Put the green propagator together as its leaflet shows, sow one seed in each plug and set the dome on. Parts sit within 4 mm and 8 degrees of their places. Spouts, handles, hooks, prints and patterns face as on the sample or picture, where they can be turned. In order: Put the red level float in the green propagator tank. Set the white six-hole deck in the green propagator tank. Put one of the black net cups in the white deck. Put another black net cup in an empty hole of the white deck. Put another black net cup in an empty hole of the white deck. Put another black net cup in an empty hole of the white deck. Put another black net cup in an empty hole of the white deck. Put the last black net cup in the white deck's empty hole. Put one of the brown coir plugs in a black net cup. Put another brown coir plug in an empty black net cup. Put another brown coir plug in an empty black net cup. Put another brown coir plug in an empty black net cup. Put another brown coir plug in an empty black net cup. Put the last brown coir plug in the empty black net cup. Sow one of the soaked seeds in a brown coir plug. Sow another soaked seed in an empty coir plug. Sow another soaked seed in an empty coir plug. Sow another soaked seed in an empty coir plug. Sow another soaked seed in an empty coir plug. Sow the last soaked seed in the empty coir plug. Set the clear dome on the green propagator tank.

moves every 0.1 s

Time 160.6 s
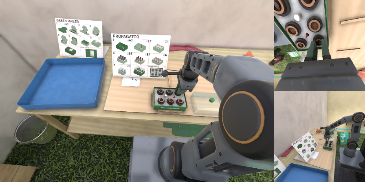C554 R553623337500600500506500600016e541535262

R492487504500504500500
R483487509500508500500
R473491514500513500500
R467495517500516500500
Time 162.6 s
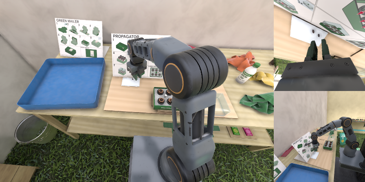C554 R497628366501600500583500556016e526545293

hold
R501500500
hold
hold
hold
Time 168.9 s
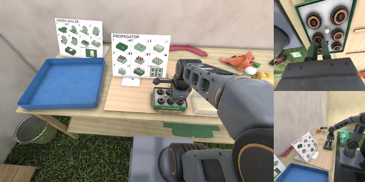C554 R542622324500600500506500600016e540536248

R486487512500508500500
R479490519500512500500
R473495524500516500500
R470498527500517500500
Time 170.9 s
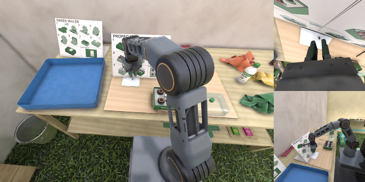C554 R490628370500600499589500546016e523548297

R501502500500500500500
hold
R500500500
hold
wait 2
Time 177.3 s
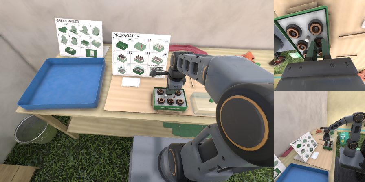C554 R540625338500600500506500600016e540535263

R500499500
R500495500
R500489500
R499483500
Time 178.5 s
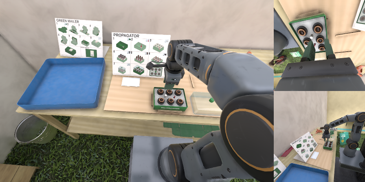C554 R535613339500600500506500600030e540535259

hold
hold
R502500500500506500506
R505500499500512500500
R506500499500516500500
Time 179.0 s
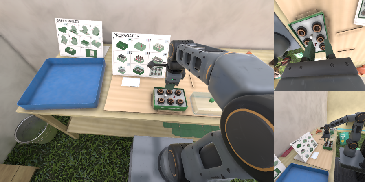C554 R536613338500600499515501599030e540535258

R506500500500518500500
R507500500500518500500
R507500500500518500500
R507500500500519500500
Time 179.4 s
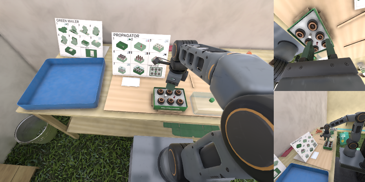C554 R539613338500600499544501590036e540535258

R507500500500519500500
R507500499500518500500
R506501499500518500500
R506501500500519500500
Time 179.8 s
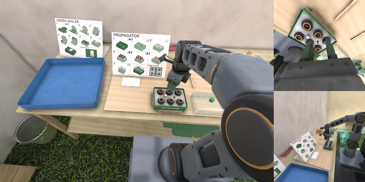C554 R542614338500600500568501574036e540535258

R507500500500519499500
R507500500500518499500
R507501499500518500500
R507501499500519500500
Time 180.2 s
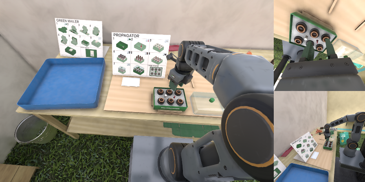C554 R545614338500600500586500552036e540535258

R507501500500519500500
R506501500500518500500
R506502500500518500500
R507502499500518500500
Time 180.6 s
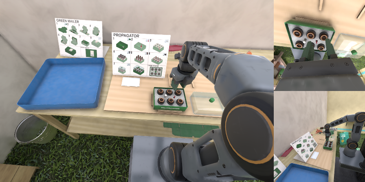C554 R548615338500600500597500526036e540535258

R507502499500518500500
R506503500500518500500
R506504500500517500500
R506504500500515500500
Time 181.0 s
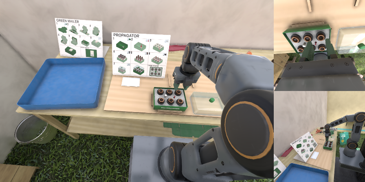C554 R551616338500600500600500500036e540535259

R504504500500512500500
R503506500500507500500
R502507499500504500500
R501505499
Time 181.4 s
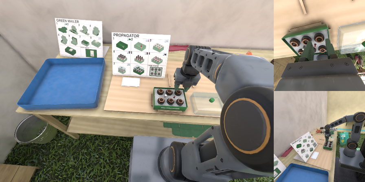C554 R552618337500600499599500490036e540535260

hold
hold
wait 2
R500506501500500500496
R500513501
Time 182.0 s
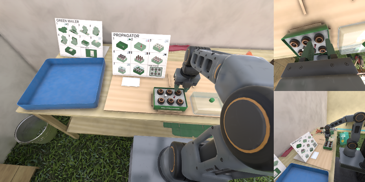C554 R552620338500600500599500489036e541535261

R500515500
R500513499
R500509500
R500507500
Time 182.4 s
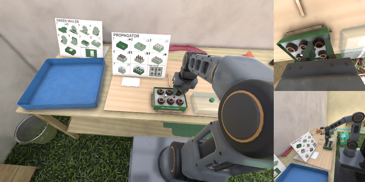C554 R552625337500600500599500489032e541535263

hold
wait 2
R500500500500500500494
hold
hold
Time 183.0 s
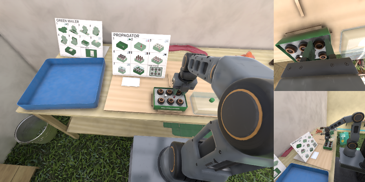C554 R552626337500600500599500489032e541535263

hold
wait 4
R500500500500500500497
hold
hold
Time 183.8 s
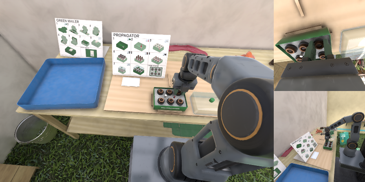C554 R552626337500600500599500489024e541535264

hold
hold
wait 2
R500490500500497500500
R500479500501495500500
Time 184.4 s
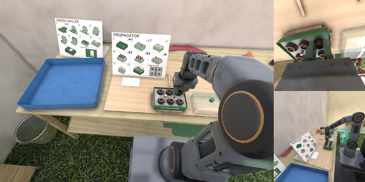C554 R552623337500600500600500492024e541535263

R500474501504495500500
R500476502507495499500
R500483502512496499500
R500490503515499500500
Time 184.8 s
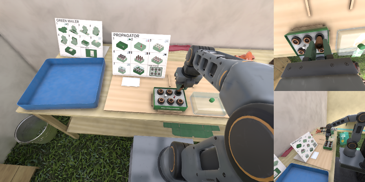C554 R552614338500599514600500498024e540535254

R500493503515500500500
R500494503514500499500
R500495502512500499500
R500496502510500500500
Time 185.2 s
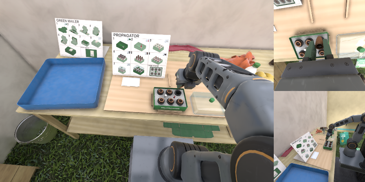C554 R552612339501594533600499498024e538537245

R500497501508500500500
hold
R501500500499500500500
R501502500493500500500
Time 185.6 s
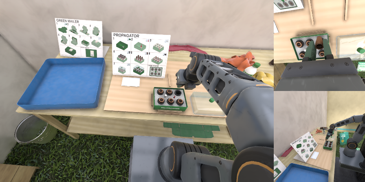C554 R552612340501593536600500498024e537537242

R500503498488500500500
R499503497486500501500
R500503497485500501500
R500503498485500500500
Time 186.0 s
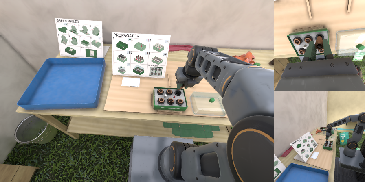C554 R552613338500599515600500498024e539536250

R500503498487500500500
R500502498490500500500
R500502498493500500500
R500501499495500500500
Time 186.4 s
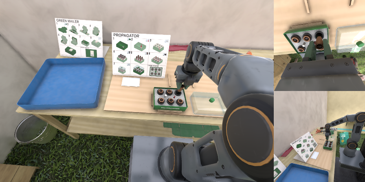C554 R552614338500600501600500498024e540535257

hold
hold
hold
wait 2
R500510500
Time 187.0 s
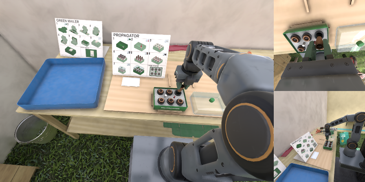C554 R552614338500600500600500498024e540535258

R500521500
R500524501
R500521501
R500517500
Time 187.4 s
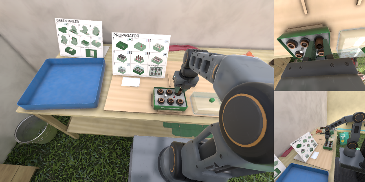C554 R552623338500600500600500498024e541535262

R500512500500500500508
R500506500
R500502500
hold
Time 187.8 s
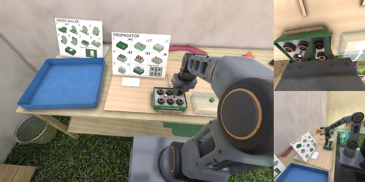C554 R552626338500600500600500498027e541536264

hold
hold
R500499500
R500494500
R500488500
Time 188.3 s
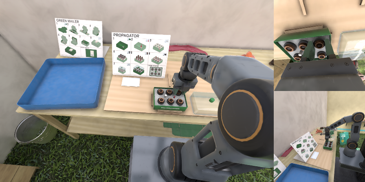C554 R552625338500600500600500498032e541535263

R500482500
R500478500500500500497
R500479500
R500485500
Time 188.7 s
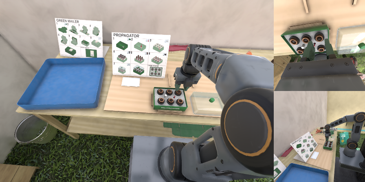C554 R552616338500600500600500498032e540535259

R500493500500500500497
hold
R500500500
hold
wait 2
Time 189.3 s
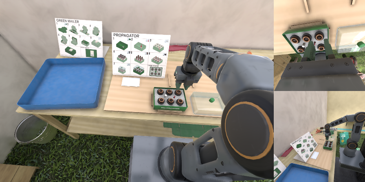C554 R552615338500600500600500498029e540535259

R507496498
R515492494
R527492489500501500500
R537495486500502500500
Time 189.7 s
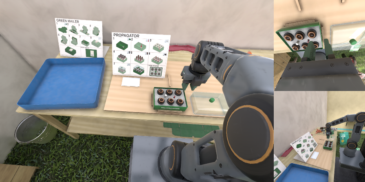C554 R560612334500600500600500497029e540535257

R542498484500502500500
R544499483500502500500
R543500483499502500500
R539501485499502500500
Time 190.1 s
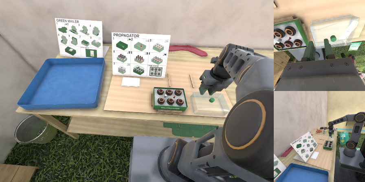C554 R579612327499600500600501494029e539535256

R533502488
R526502490500501499500
R516504494
R508505497
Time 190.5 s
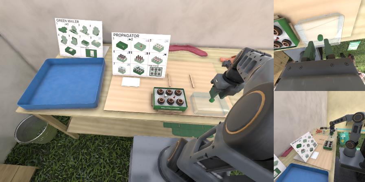C554 R588613324499600500600501493029e541535259

R504504499
hold
hold
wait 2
R499508500500500500497
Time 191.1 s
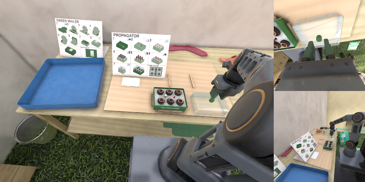C554 R589614323500600500600500493029e541535259

R499516500
R500519500
R500517500
R500514500
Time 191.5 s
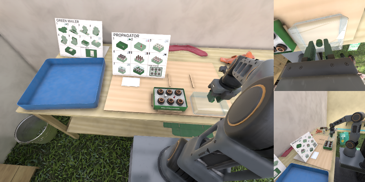C554 R589620323500600500600500493027e543535262

R500509500
R500505500
hold
hold
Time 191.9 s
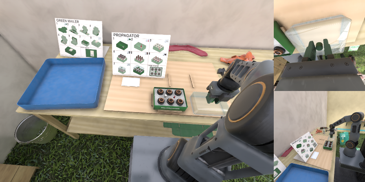C554 R589624323500600500600500493026e543535263

R500500500500500500494
hold
hold
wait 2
R500499500500500500494
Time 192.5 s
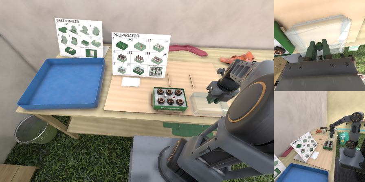C554 R589624323500600500600500493020e543536263

hold
R500500500500500500494
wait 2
R500495500
R500488500
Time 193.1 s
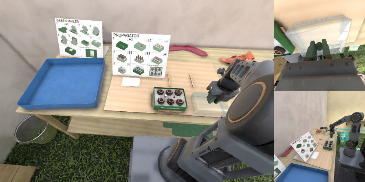C554 R589623323500600500600500493019e543535262

R498479500
R493472501
R480469503
R467471505
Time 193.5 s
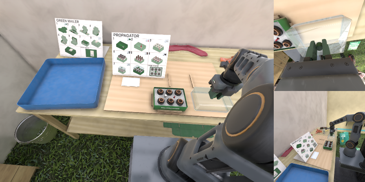C554 R586614324500600500600500493019e539535257

R457479507
R452488508
R450495508
R450499508
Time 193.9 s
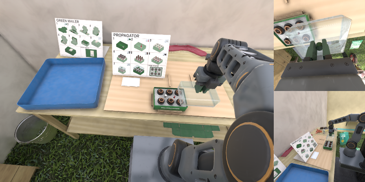C554 R565606327501600500600499493019e537536249

R451501508500499501500
R454501507
R461501506
R469502505
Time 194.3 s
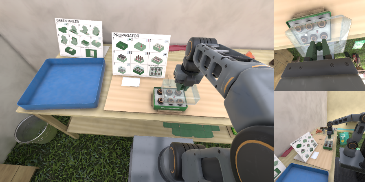C554 R546606330500600499600500494019e540536248

R480504504
R490505502
R496504501
hold
